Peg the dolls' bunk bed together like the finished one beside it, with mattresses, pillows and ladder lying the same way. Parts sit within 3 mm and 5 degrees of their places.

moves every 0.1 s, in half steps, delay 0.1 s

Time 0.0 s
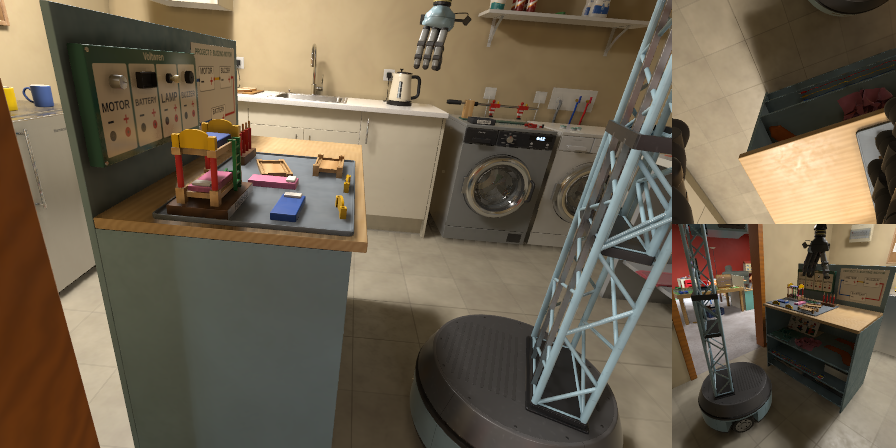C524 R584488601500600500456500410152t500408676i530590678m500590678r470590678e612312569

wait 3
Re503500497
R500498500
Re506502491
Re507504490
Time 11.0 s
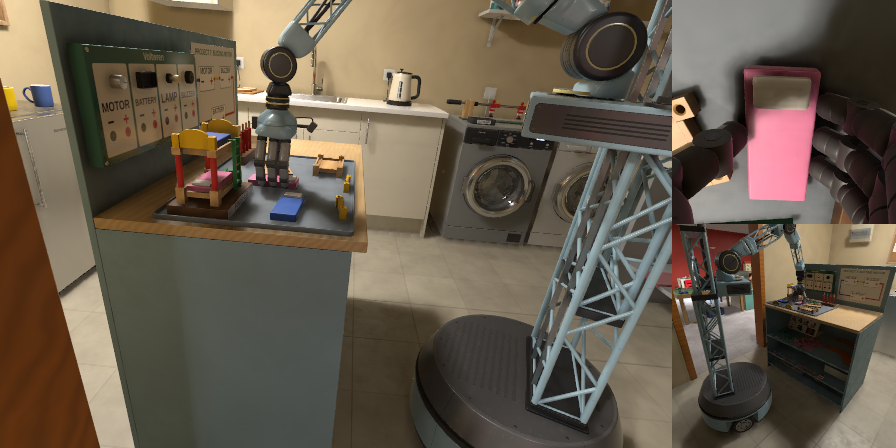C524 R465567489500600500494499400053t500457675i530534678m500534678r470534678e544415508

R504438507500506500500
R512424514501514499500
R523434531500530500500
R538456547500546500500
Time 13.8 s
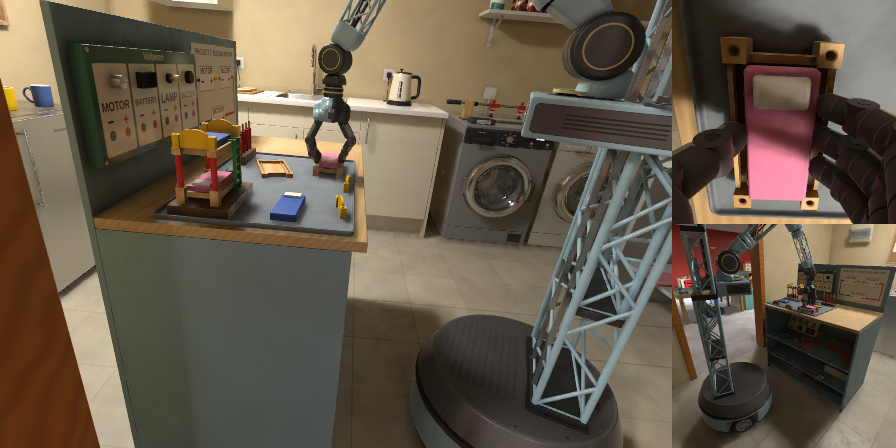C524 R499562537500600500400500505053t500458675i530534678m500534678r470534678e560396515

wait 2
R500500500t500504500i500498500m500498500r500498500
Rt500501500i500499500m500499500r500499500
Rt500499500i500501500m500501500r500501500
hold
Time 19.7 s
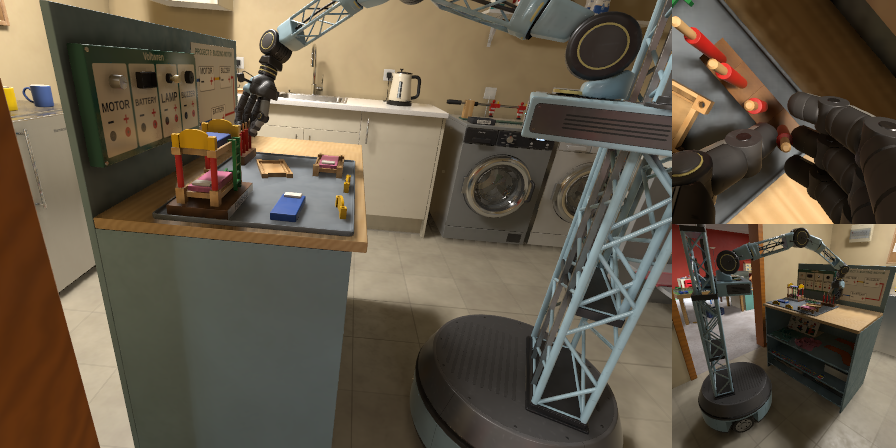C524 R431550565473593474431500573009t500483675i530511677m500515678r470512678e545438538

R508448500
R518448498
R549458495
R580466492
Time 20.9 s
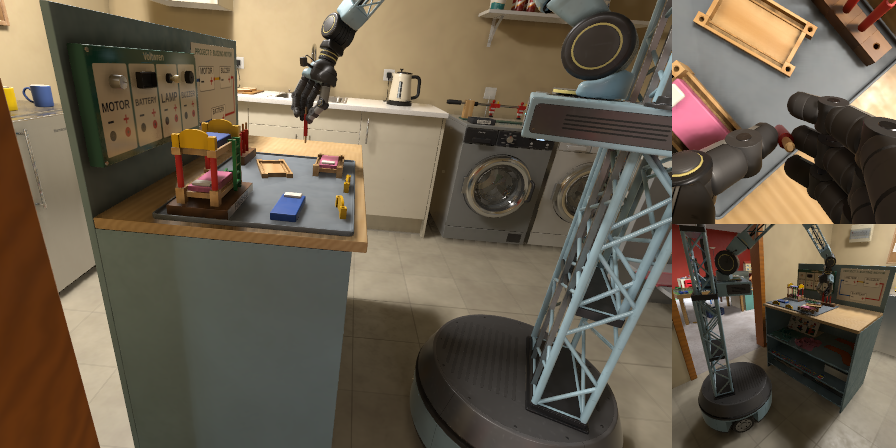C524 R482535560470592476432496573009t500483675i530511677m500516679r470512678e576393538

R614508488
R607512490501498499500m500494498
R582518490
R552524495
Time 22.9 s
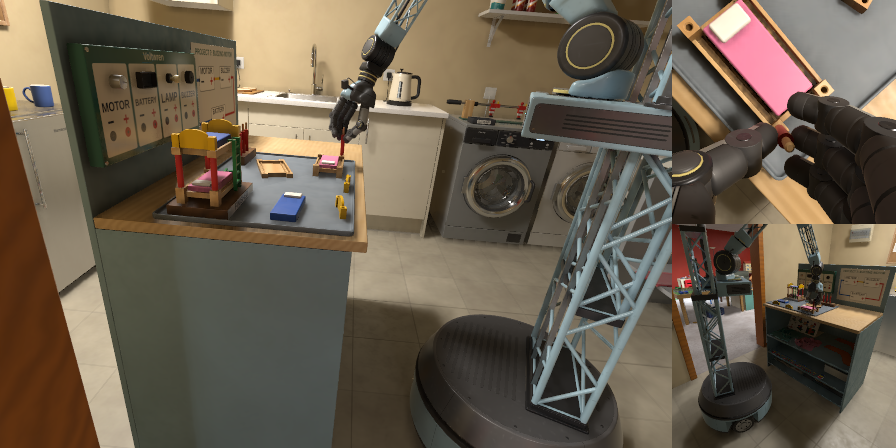C524 R511548558468593480431492572009t500483675i530511677m500515679r470512677e592388547

R500502500t500502499m500496498
Rt500501500m500499499
Rt500499500m500501500
R500498500i500501500r500501500
Rt500499500i500502500m500501500r500502500
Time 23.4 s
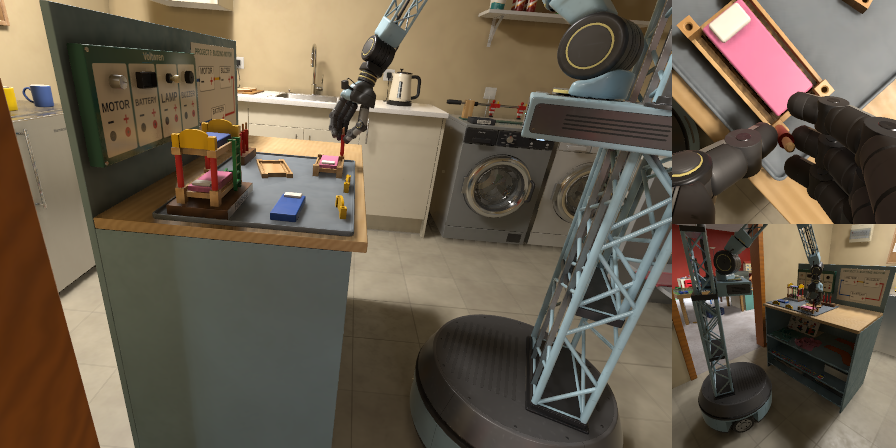C524 R511549558468593480431492572010t500483675i530511677m500517678r470512677e592388547

R500496500t500499500m500501500
R500496500t500497500i500504500m500503500r500504500
R500492500t500493500i500509500m500506500r500509500
R500476500t500490501i500512501m500509500r500512501
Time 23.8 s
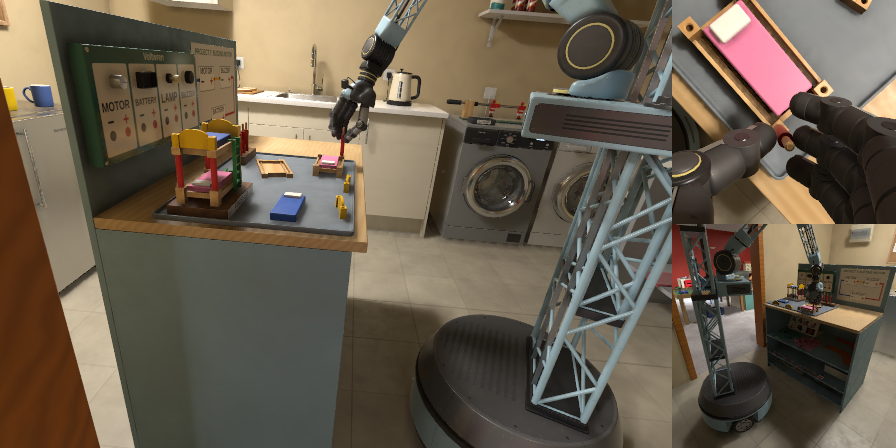C524 R511548558468593480431492572014t500481676i530513677m500518679r470514677e592388547

R499454499t500488500i500513501m500510499r500513500
R493426499t500487500i500513501m500511499r500512500
R480412500t500487500i500513500m500511500r500512500
R445424499499500499500t500488500i500512500m500511500r500511500
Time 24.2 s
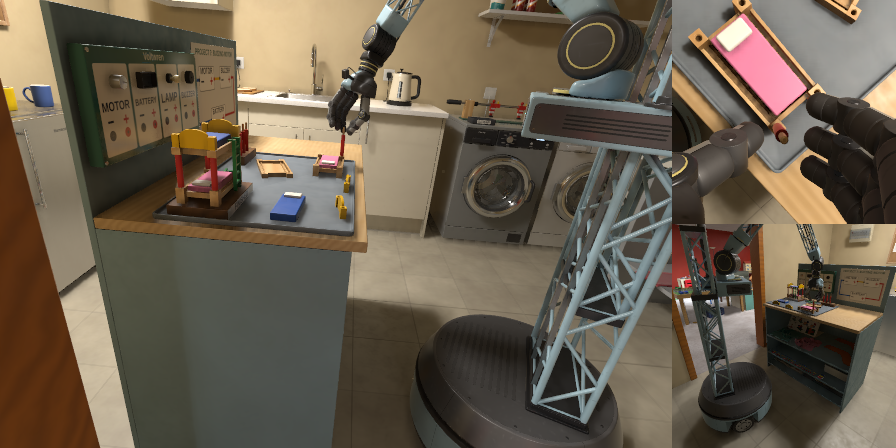C524 R510538558468593480431492572037t500469676i530528678m500529678r470529678e595382541

R409446499497500497500t500493500r500508500
R387472499497500497500
R384490499497500497500
R384502499
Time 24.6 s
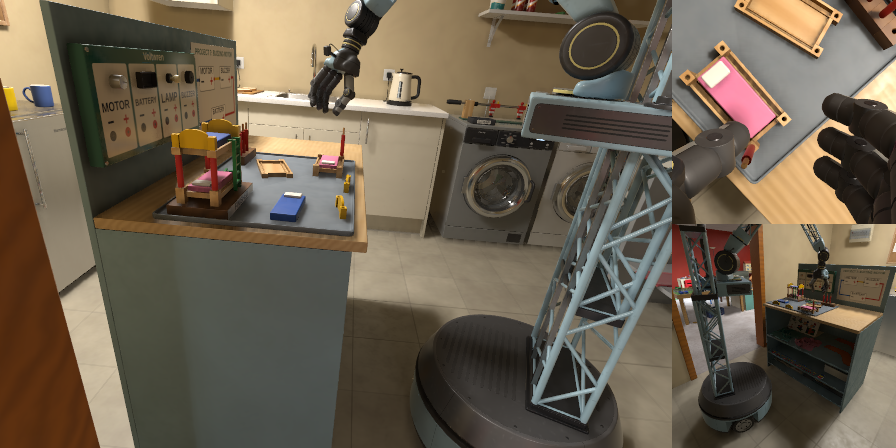C524 R490526557470593478431495573058t500459676i530540678m500540678r470540678e584384533

R381506499499500499500
R381508499497500500500
R383510500
R383512500499500501500
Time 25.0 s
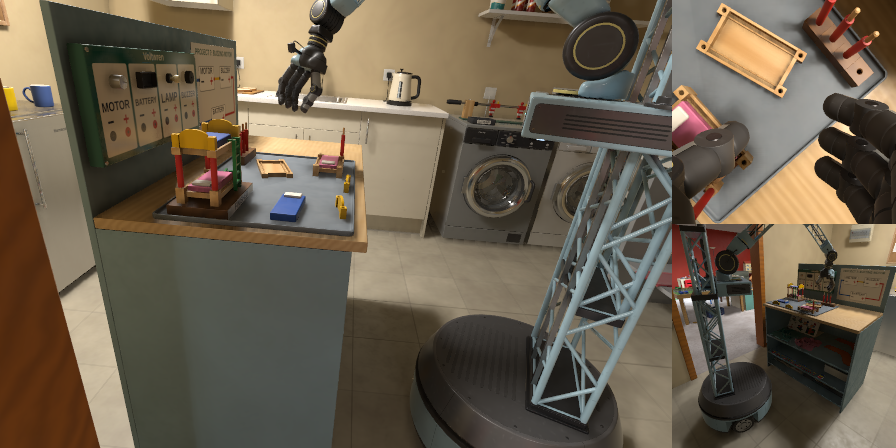C524 R468527557472593476431498572058t500458676i530540678m500540678r470540678e572394533

R383514498499500499500
R387518499
R395522499499502501500
R422526500
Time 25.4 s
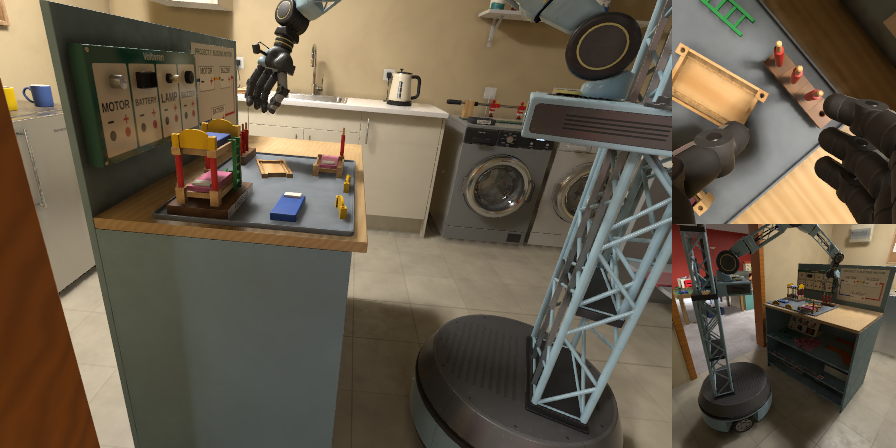C524 R442530556474593475431500572058t500458676i530540678m500540678r470540678e555413532

R452528501499500501500
R480518500
R496506501
hold
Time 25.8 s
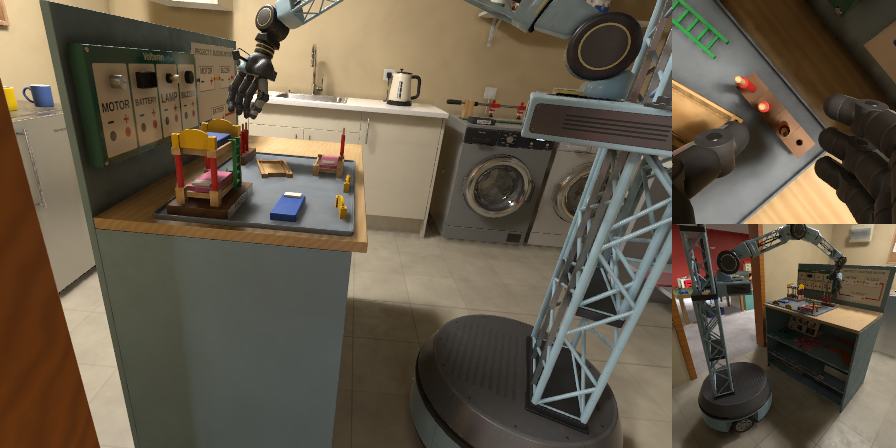C524 R430535556474593473431501572058t500458676i530540678m500540678r470540678e547427532

hold
R501520501t500502500i500499500m500498500r500499500
R501540501t500505500i500495500m500495500r500495500
R501558501t500509500i500492500m500492500r500492500
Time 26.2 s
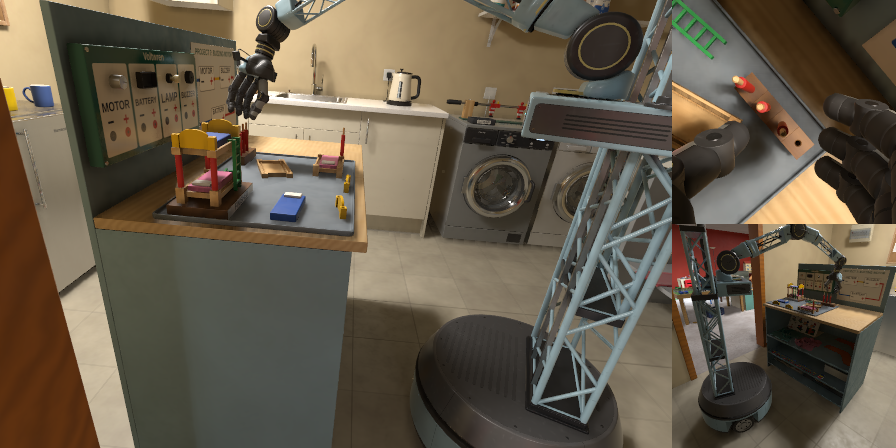C524 R430536556473593474431500572058t500459676i530540678m500540678r470540678e547427533

R500560500t500511500i500489500m500490500r500489500
R500548500t500512500i500489500m500489500r500489500
R500532500t500512500i500488500m500488500r500489500
R500514500t500512500i500489500m500488500r500489500
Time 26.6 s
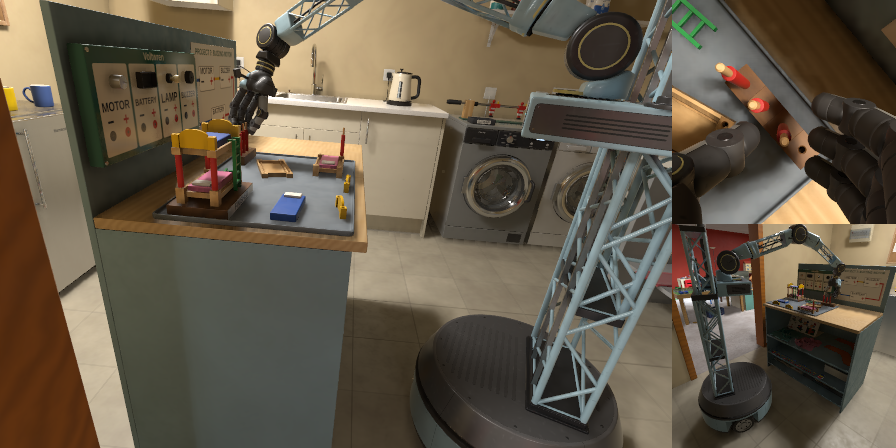C524 R431548556473593474431501572036t500469676i530529678m500529678r470529678e545433534

Rt500511500i500488500m500488500r500488500
R501500499t500503499i500499500m500499500r500499500
Rt500506498i500497499m500498499r500498499
R500500500t500503500i500497500m500497500r500498500
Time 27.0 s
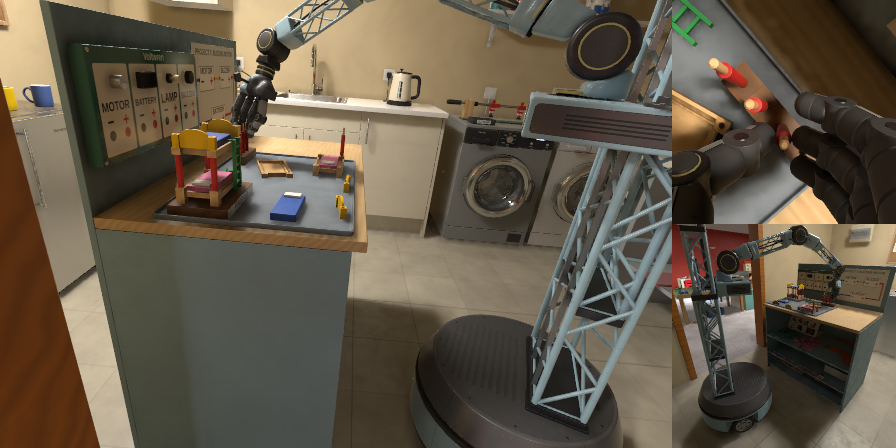C524 R431550556473593474431500572013t500481676i530517678m500517678r470517678e545434534

Rt500501500i500499500m500499500r500499500
Rt500502499i500499499m500498499r500499499
Rr500499499
Rt500504499i500498500m500497499r500498500
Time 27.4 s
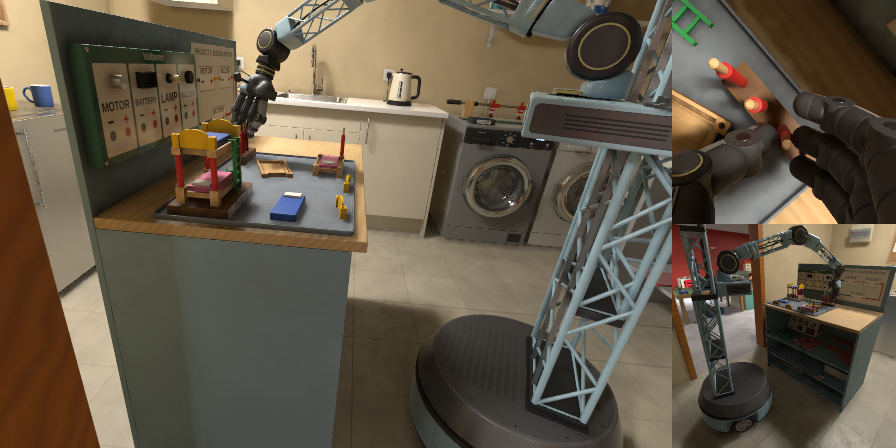C524 R431550556473593474431500572011t500483675i530516678m500517678r470517677e545434534

hold
R500496500
R500480500m500496499
R500460500r500499500
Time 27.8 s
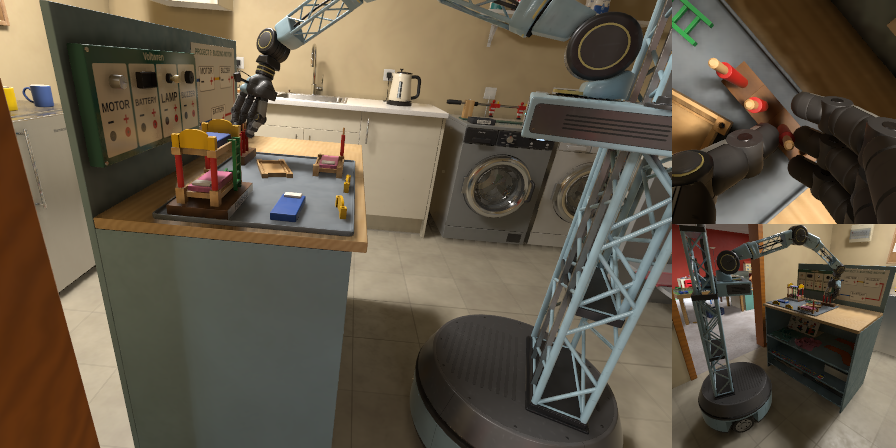C524 R431550556473593474431501572010t500484675i530514678m500517678r470515677e545434534

R504444499m500495499
R514438494501498501500i500499500
R541436481501492501500
R570438468500486500500t500503499e548404485
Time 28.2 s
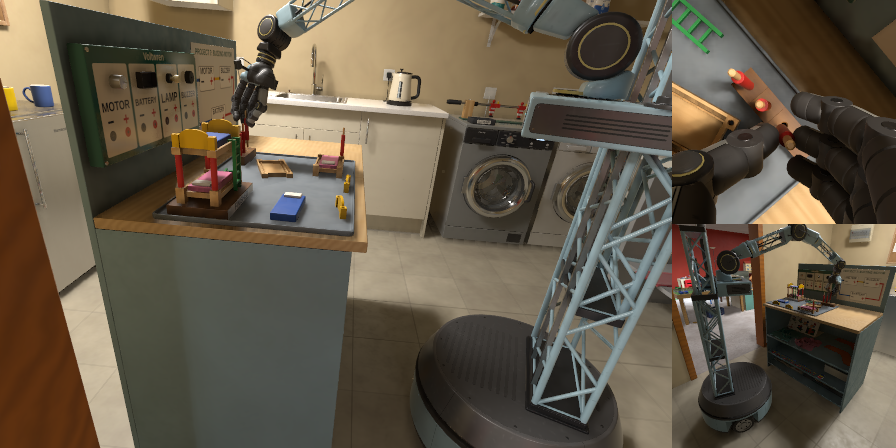C524 R432539556473593474431500572009t500484675i530514678m500517678r470514677e548426533

R591452458500482500500r500499500
R601474453500480500500
R607490453500480500500
R608496452500480500500
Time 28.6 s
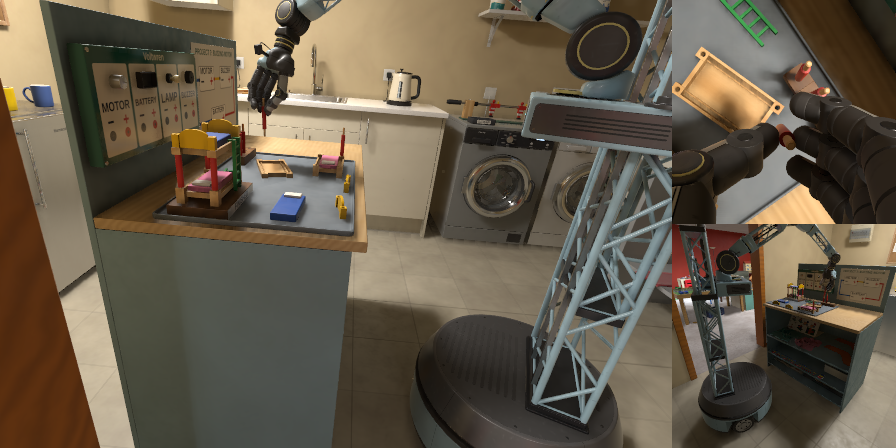C524 R450529547475593472422498563009t500484675i530513678m500517678r470514677e560405531

R608498449500478500500
R607500447499478499500
R607502450499478499500
R608504452500478500500
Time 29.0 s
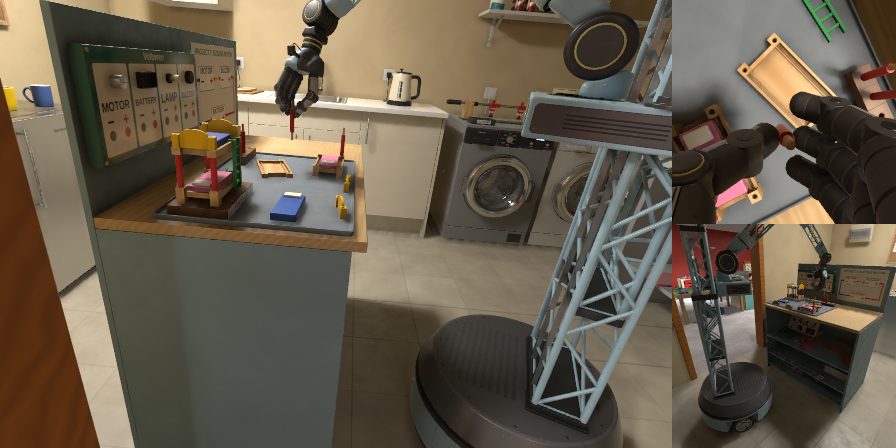C524 R476529535478592468413496549009t500484675i530513678m500517678r470513677e576388530

R607508450500478500500
R604514450500480500500
R595530456499482499500
R581542462499484499500
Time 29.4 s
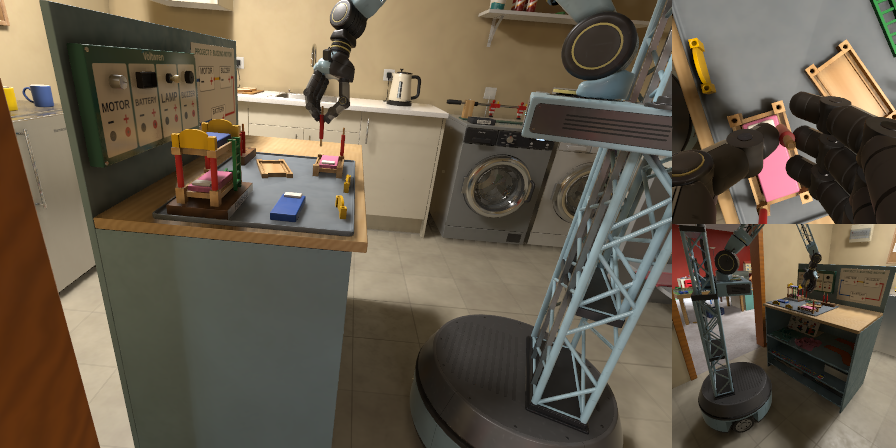C524 R496530526481592467407494537009t500484675i530513678m500517678r470513677e585381529

R551544477499488499500
R525538488
R508524497501498499500
hold
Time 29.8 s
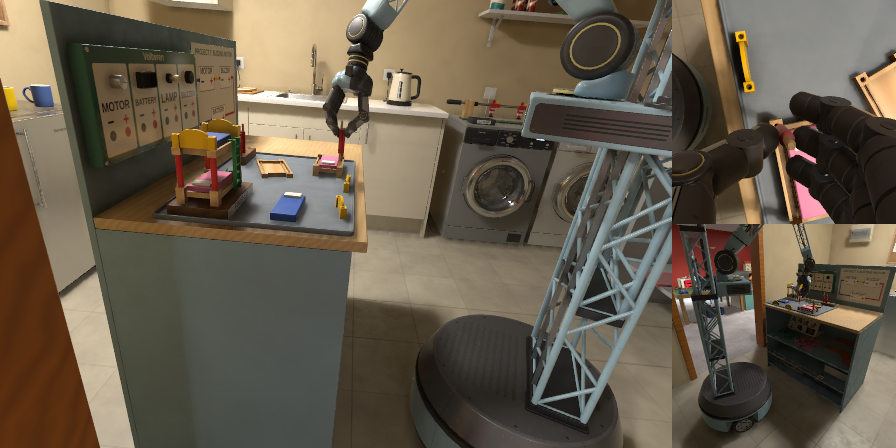C524 R509539520484592465404495529009t500484675i530513677m500517678r470513677e587382533

hold
R500502500501500501500
R503506500501500504500
R504508499
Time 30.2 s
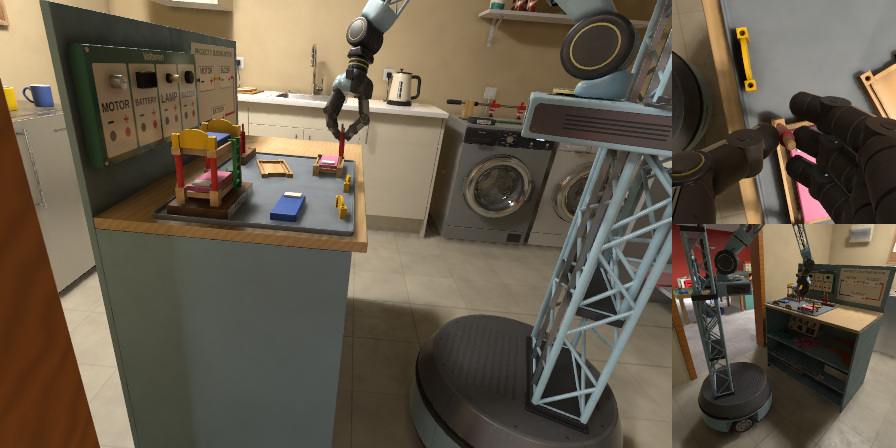C524 R509540520484593466404494528009t500484675i530513677m500517678r470513677e586382533

R503508500
R500518500501500501500
R500530500
R500532500
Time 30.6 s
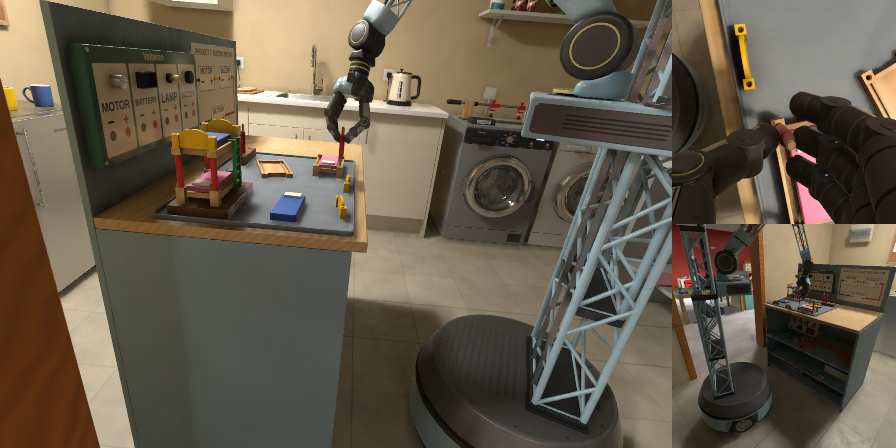C524 R509543520483593467404492528009t500484675i530513677m500517678r470513677e586383534

R500526500
R501514499
hold
hold
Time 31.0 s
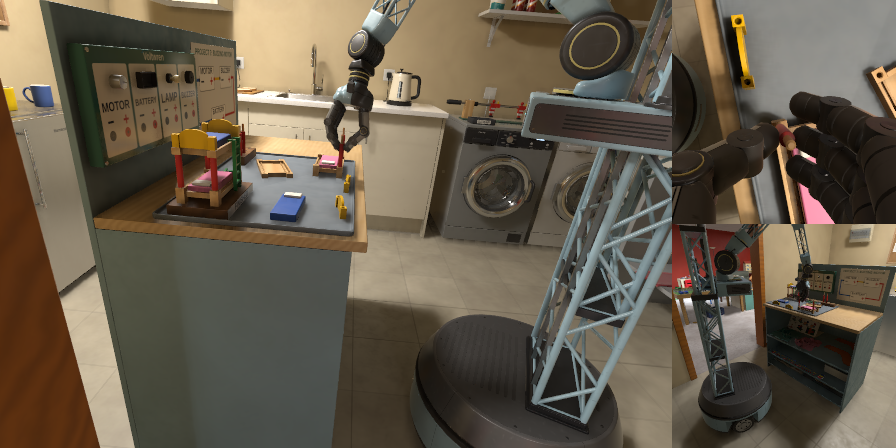C524 R509548520483593467404492528009t500484675i530513677m500517678r470513677e583387537

R500502500t500502500
Rt500501500m500499500
R500500500t500499500m500501500
R500498500i500501500r500501500
R500498500t500499500i500502500m500501500r500502500
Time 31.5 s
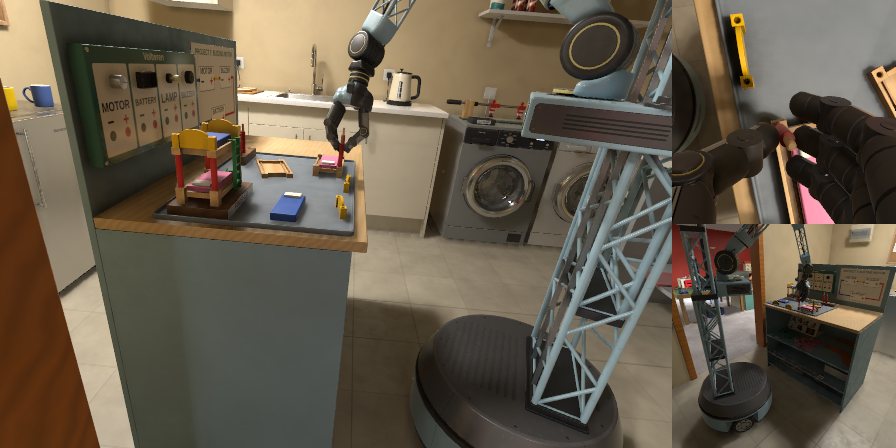C524 R509549520482593467404492528011t500483676i530513677m500518679r470513677e583387537

R500496500t500499500m500501500
Rt500497500i500504500m500503500r500504500
R500492500t500493500i500508500m500506499r500507500
R500476500t500489500i500511500m500509499r500511500
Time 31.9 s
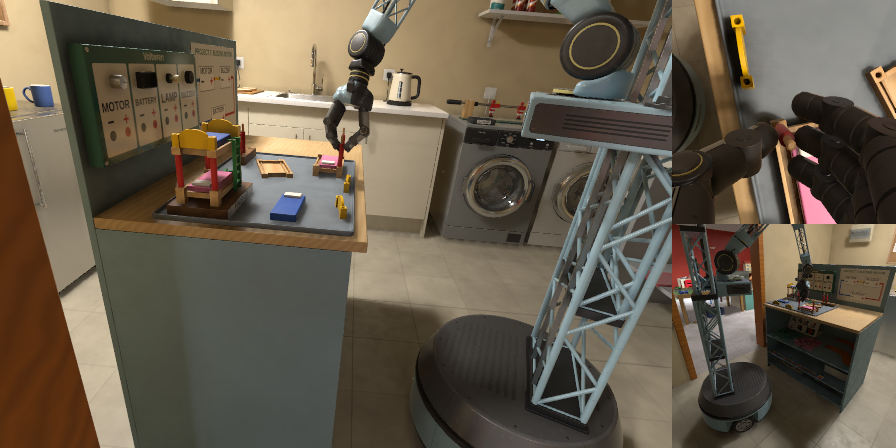C524 R509548520482593467404492528014t500482676i530515677m500519679r470516677e584386537

R500454500t500487501i500512501m500510500r500512501
R500428500t500487500i500512500m500511500r500512500
R494412503500502500500t500487500i500512500m500511500r500512500
R470416510499506499500t500488500i500511500m500511500r500511500
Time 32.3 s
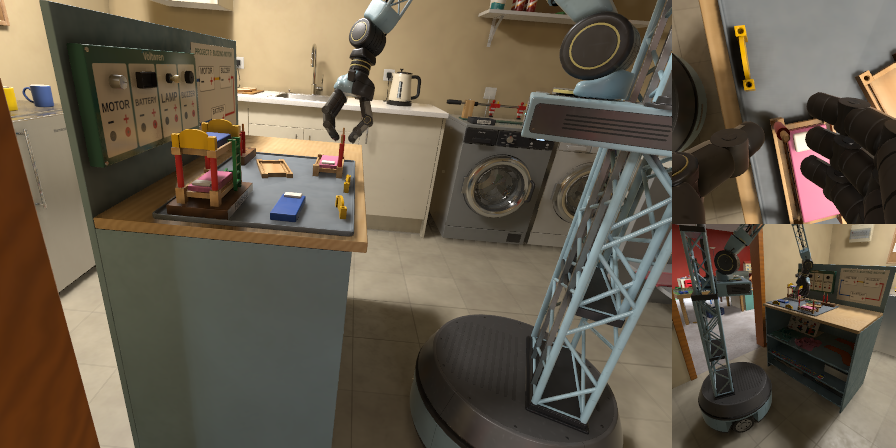C524 R509538520482593467404492528037t500469676i530529678m500530678r470529678e588380532

R441432521497510497500t500492500i500508500m500506500
R414466531497516497500m500503500
R402496536497520497500
R393508536499520499500r500501500
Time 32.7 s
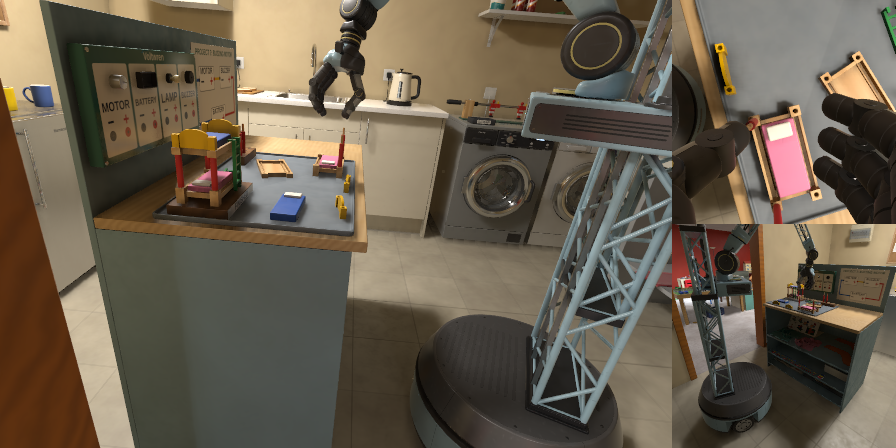C524 R498524524481593467407493536057t500459676i530539678m500539678r470539678e589377527

R392510537499520499500
R396510536499520499500
R397510537499520499500
R395510537500520500500
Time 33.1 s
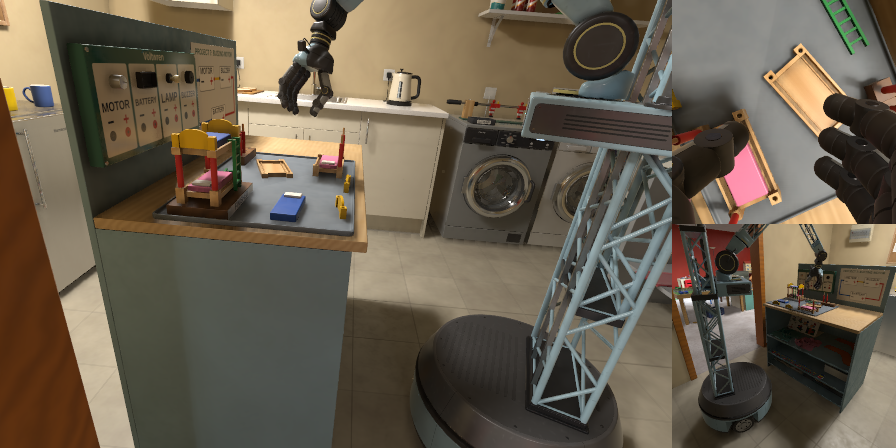C524 R475526532479592468413497549058t500458676i530540678m500540678r470540678e575388528

R393510536500522500500
R395512537500522500500
R397514537500520500500
R399518536500520500500
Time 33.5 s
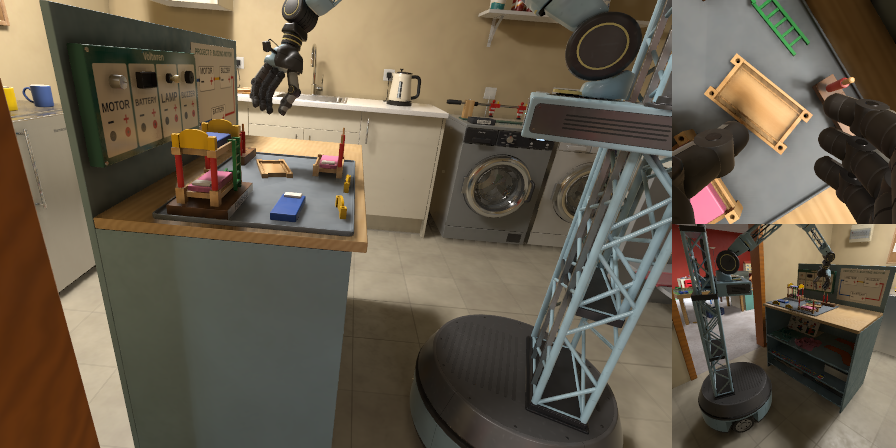C524 R452528540476593471421499562058t500458676i530540678m500540678r470540678e561402528

R407522533500518500500
R431528522499514501500
R458528515500510503500
R482516507
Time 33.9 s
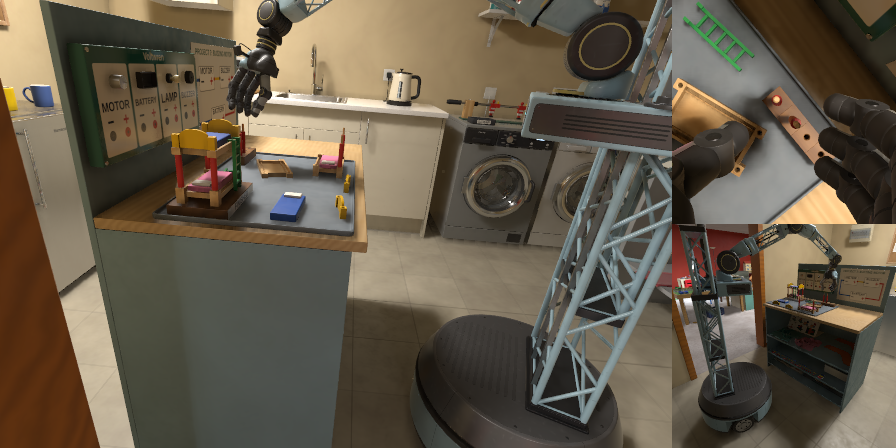C524 R432533547474593473430501572058t500458676i530540678m500540678r470540678e548421528

R494506503
hold
hold
R501520499500500500500t500502500i500499500m500498500r500499500
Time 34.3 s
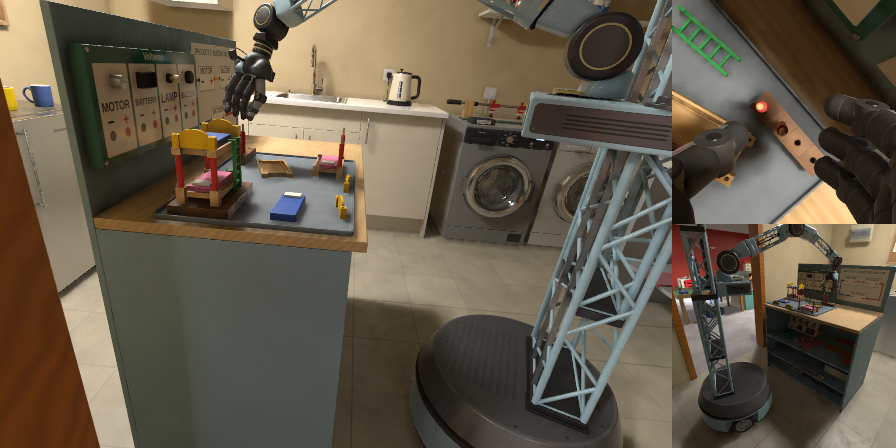C524 R430534547473593474431500573058t500458676i530540678m500540678r470540678e547422528

R501542499t500505500i500495500m500495500r500495500
R500558500t500509500i500492500m500492500r500492500
R500560500t500511500i500489500m500490500r500490500
R500548500t500512500i500489500m500489500r500489500
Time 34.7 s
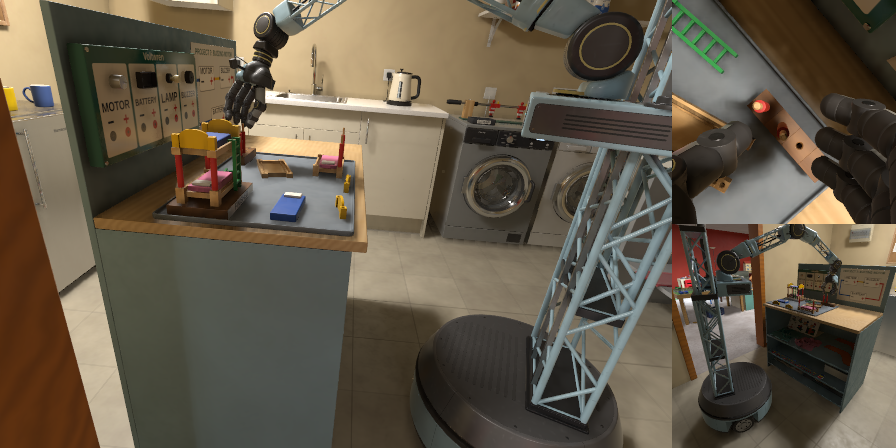C524 R430542547473593474431500573050t500462676i530536678m500535678r470535678e546426529

R501534499t500512500i500489500m500488500r500489500
R500516500t500512500i500489500m500488500r500489500
Rt500512500i500488500m500488500r500488500
Rt500503499i500499500m500499500r500499500
